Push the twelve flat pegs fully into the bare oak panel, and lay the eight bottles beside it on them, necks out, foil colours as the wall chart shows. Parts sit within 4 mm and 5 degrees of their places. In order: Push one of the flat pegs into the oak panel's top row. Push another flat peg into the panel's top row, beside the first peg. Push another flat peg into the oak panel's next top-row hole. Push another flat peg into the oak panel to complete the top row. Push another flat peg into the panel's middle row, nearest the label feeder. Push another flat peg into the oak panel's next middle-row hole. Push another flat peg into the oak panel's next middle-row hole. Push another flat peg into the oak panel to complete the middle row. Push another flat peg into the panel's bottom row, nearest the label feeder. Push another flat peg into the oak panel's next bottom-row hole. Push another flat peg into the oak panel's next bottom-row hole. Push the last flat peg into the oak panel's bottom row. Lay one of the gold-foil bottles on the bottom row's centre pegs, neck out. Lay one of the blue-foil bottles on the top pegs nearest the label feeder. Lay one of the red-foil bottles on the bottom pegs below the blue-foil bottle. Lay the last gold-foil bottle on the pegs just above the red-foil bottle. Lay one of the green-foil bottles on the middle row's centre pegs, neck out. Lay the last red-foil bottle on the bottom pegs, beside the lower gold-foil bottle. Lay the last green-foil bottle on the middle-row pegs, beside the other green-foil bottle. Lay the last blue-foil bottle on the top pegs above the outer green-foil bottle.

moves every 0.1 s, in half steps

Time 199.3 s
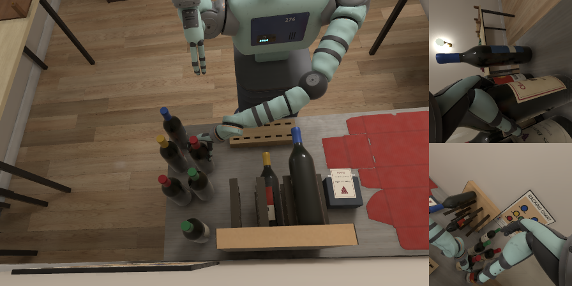C566 R470632365500600500502500400081t513490603i518589604m503590605e428608446 L450743340466574442586500449073t513504605i518416606m503422605e551689375

L502492502t500469501i499518503m501513499
L505474503m501514498
L512452506500500498500t499473500i499517502
L531426511498500490500i499519502
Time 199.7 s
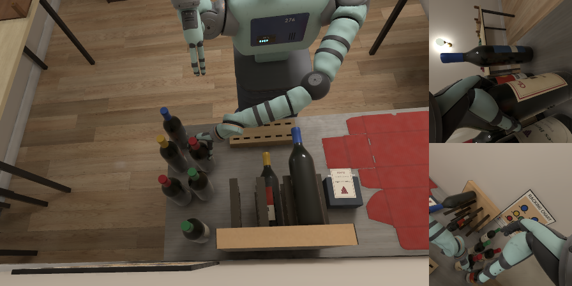C566 R469632364500600500502500400081t513490603i518589604m503590605e428608446 L451739340467574442586499449070t516502605i518417606m504422606e553685373

L551406517494500483500e533402466
L560410521490500476500t495473500i499516502e530396477
L562426521487500468500e518410490
L562438519488500464500e510412500
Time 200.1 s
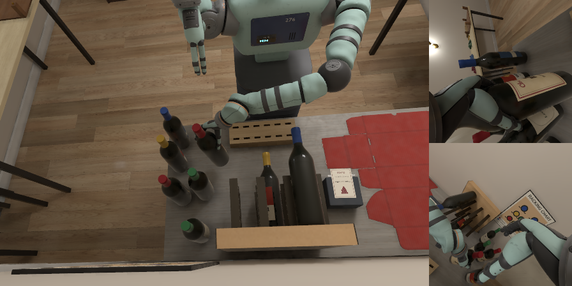C566 R470632364500600500502500400081t513490603i518589604m503590605e428608446 L463723343480575437584480450068t516501605i519418606m504422606e560665367

L560446519488500464500
L560450519488502464500t494474500
L564454520488504464500
L564460520487512468500
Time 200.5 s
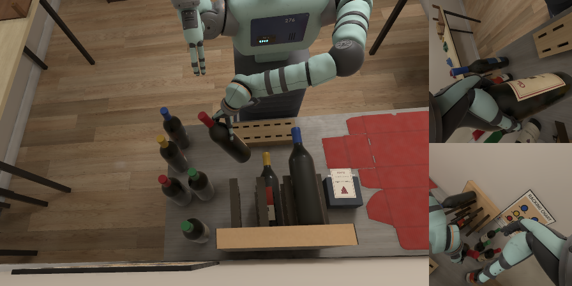C566 R470632364500600500503500400081t513490603i518589604m503590605e428608446 L477714346498571430575455452069t516500606i518417606m504421605e563648369

L560468519487520470500
L555476516487522472500
L553482517488524474500t493475500m501515499
L551490515486526474500
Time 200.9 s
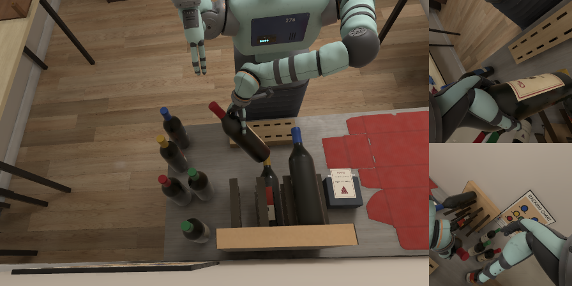C566 R470632364500600500503500400081t513490603i518589604m503590605e428608446 L489710349498564423556437446069t515500606i518417606m503421605e569641369

L550498513484526475500
L552506513483526477500e517484502
L552510513481526478500e515486503
L552514513481526480500e513488503
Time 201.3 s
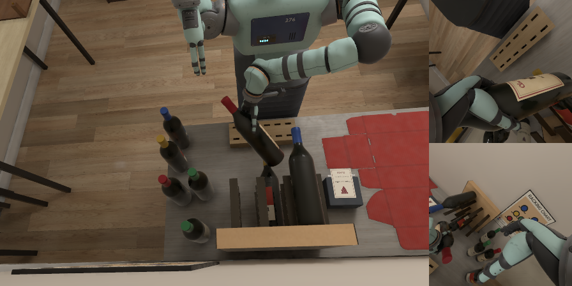C566 R470632364500600500502500400081t513490603i518589604m503590605e428608446 L499713351491555417534423445069t515499606i518416606m504420606e574639369

L550520511479526480500
L549522507477526481500t492476500m501517498
L549524507477526481500
L547526510478526483500
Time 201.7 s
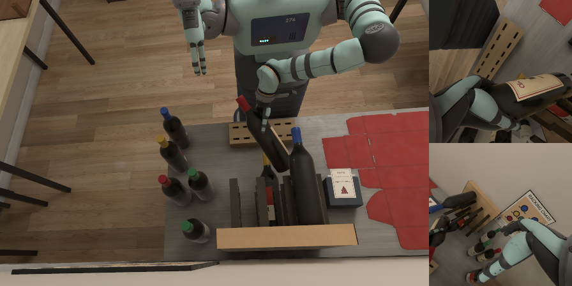C566 R470632364500600500503500400081t513490603i518589604m503590605e428609446 L510719352480544412513413453069t514499606i518416606m503420606e579639368

L547528510476524485500
L547528508474524485500
L547530508475526487500
L545532508473526490500
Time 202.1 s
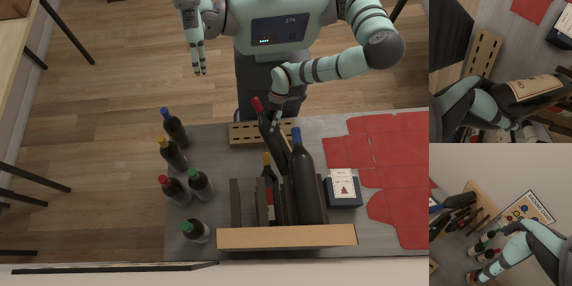C566 R470632364500600500503500400081t513490603i518589604m503590605e428609446 L519727353466531412497405468069t513499606i518415605m503419606e583644366

L545534506473526490500
L543534507473526490500
L541536509474526494500
L544544513474528496500
